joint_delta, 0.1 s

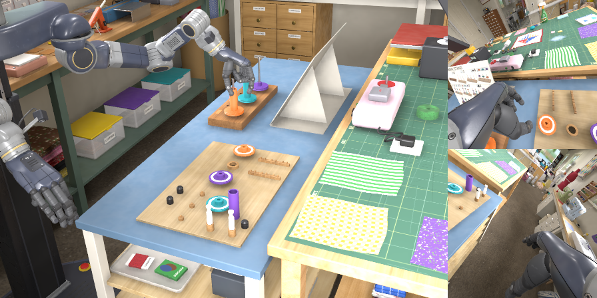R joints 43 49 -34 118 35 -115 18, 457 -257 173, 0 0 -100, 100 0 0, 96, tips 15 -12 123, 21 106 124, 4 106 125, -13 107 122, -28 104 102. L joints 68 76 -58 94 52 -89 56, 537 414 210, 16 -19 -97, -76 -65 0, 23, tips 15 -20 125, 15 -74 126, 6 -43 74, -10 -40 66, -22 -39 60. Torso joints 527. Base. Camera 1282 -827 808, -48 73 -48, 85 53 -5

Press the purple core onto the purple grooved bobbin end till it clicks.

R499502501500501499501500 L421511478498463480585501t501500500i500499500m500500500r500500500l500500500 T499 B500500500
